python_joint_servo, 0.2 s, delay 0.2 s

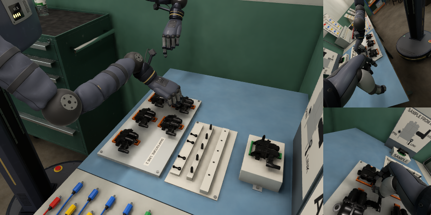R joints 39 7 -67 81 -7 -80 96, 580 14 26, 22 14 -96, 88 -45 14, 9, tips 14 30 124, 16 64 125, 7 44 69, -10 41 61, -22 40 55. L joints 75 42 -88 53 123 -85 -106, 570 296 121, 0 0 -100, 35 94 0, 45, tips 15 -6 124, 15 -88 126, 6 -44 74, -10 -40 66, -22 -39 60. Torso joints 768. Base. Camera 533 -741 552, 0 81 -59, 100 -1 -2
right.servo_j([0.673, 0.122, -1.168, 1.407, -0.130, -1.394, 1.676])
right.gripper.move(0.009)
right.move_thumb(0.014, 0.030, 0.124)
right.move_index(0.016, 0.064, 0.125)
right.move_middle(0.007, 0.044, 0.069)
right.move_ring(-0.010, 0.041, 0.061)
right.move_little(-0.022, 0.040, 0.055)
left.servo_j([1.310, 0.727, -1.544, 0.921, 2.145, -1.475, -1.843])
left.gripper.move(0.045)
left.move_thumb(0.015, -0.006, 0.124)
left.move_index(0.015, -0.088, 0.126)
left.move_middle(0.006, -0.044, 0.074)
left.move_ring(-0.010, -0.040, 0.066)
left.move_little(-0.022, -0.039, 0.060)
torso.move(0.768)
base.move(0.000, 0.000, 0.000)

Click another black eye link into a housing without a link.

right.servo_j([0.683, 0.150, -1.147, 1.459, -0.107, -1.422, 1.647])
right.gripper.move(0.012)
right.move_thumb(0.015, 0.028, 0.124)
right.move_index(0.016, 0.065, 0.125)
right.move_middle(0.007, 0.043, 0.072)
right.move_ring(-0.010, 0.041, 0.064)
right.move_little(-0.022, 0.040, 0.058)
left.servo_j([1.309, 0.727, -1.545, 0.924, 2.144, -1.473, -1.841])
left.move_thumb(0.015, -0.005, 0.124)
left.move_middle(0.006, -0.043, 0.073)
